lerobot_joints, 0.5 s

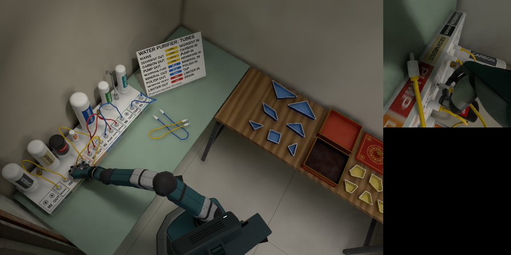R joints -37 39 96 -24 -71, 656 418 73, 88 -5 -47, 7 100 3, 2, tips 17 34 107, 18 57 108, 6 45 63. Torso joints 480. Base. Camera -12 351 1580, 32 -33 -89, -56 -82 11
{"j1.pos": -37.1, "j2.pos": 38.7, "j3.pos": 96.1, "j4.pos": -23.6, "j5.pos": -70.8, "grip.pos": 2, "thumb_x.pos": 17.4, "thumb_y.pos": 33.8, "thumb_z.pos": 106.7, "index_x.pos": 18.4, "index_y.pos": 57.0, "index_z.pos": 108.3, "middle_x.pos": 6.3, "middle_y.pos": 45.3, "middle_z.pos": 62.8, "t1.pos": 480.0, "forward.pos": 0.0, "left.pos": 0.0, "turn_left.pos": 0.0}

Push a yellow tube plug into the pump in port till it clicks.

{"j1.pos": -37.0, "j2.pos": 38.2, "j3.pos": 93.6, "j4.pos": -15.4, "j5.pos": -64.5, "grip.pos": 0, "thumb_x.pos": 20.4, "thumb_y.pos": 49.9, "thumb_z.pos": 97.3, "index_x.pos": 22.1, "index_y.pos": 41.5, "index_z.pos": 98.1, "middle_x.pos": 6.3, "middle_y.pos": 45.3, "middle_z.pos": 62.9, "t1.pos": 479.8, "forward.pos": -0.2, "left.pos": 0.0, "turn_left.pos": 0.0}
